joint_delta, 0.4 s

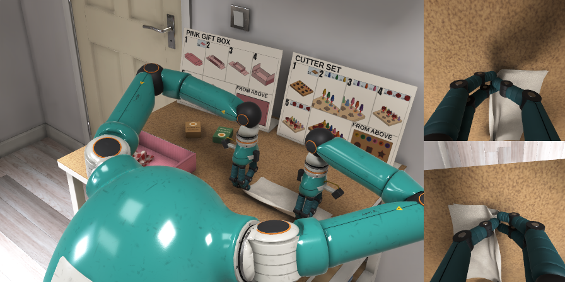R joints 107 66 -65 120 95 -93 -99, 443 -140 43, -1 0 -100, -100 5 1, 0, tips 0 -1 143, 12 12 145, -12 12 145. L joints 127 57 -87 113 -78 80 78, 452 77 40, -1 0 -100, 100 -5 -1, 0, tips 0 4 141, 12 -4 144, -12 3 144. Torso joints 343. Base. Camera -496 -550 897, 67 53 -53, 62 -78 0

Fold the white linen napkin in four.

R499510483542496520531500t500514492i500490496m500489496 L501506486543489481534500t500491495i500507496m500510495
